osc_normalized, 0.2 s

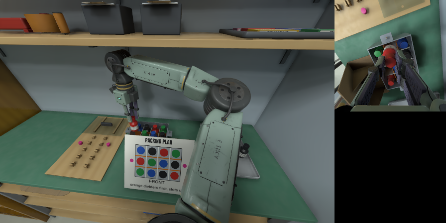R 649 219 179, -1 0 -100, 94 -33 0, 22. Base. Camera 243 9 527, 80 9 -60, 11 -99 0

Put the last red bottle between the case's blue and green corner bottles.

[0.000, 0.001, -0.051, 0.000, 0.000, 0.000, 0.73, 0.000, 0.000, 0.000]
